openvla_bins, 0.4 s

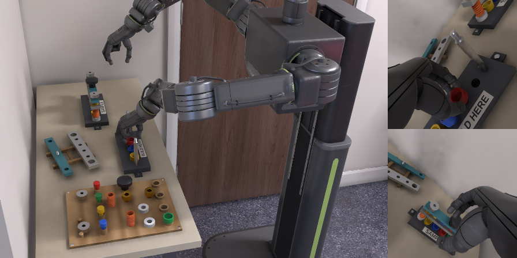R -246 -226 1546, -5 85 53, -96 11 -25, 40, tips 13 13 104, 20 66 105, 5 66 105, -9 34 55, -18 32 50. L -199 32 1478, -4 85 53, 100 8 -4, 19, tips 12 -22 104, 21 -55 106, 5 -54 105, -9 -36 47, -18 -35 43. Base. Camera 856, 4 -85 -53

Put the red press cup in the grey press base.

128 128 128 128 128 128 128 128 128 128 128 128 128 128 128 128 128 128 128 128 128 128 127 134 132 128 128 128 13 128 128 128 128 128 128 128 128 128 128 128 128 128 128 128 128 128 128
